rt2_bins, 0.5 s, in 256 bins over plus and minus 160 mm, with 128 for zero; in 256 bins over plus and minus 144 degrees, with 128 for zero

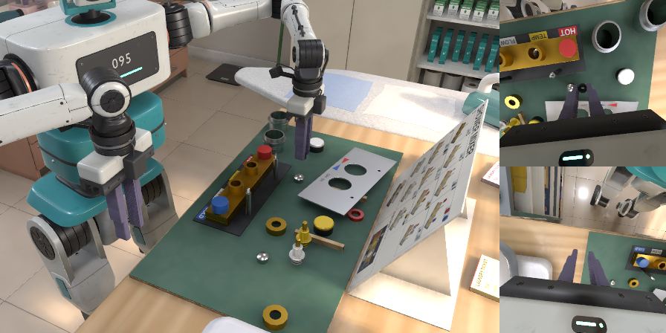R 374 -204 173, 0 0 -100, -20 98 0, 26. L 403 314 72, 1 0 -100, -21 98 0, 20. Base. Camera 944 -594 762, -50 65 -57, 79 62 0

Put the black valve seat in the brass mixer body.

0 128 128 128 128 128 128 202 103 42 158 128 128 128 255 128 128 128
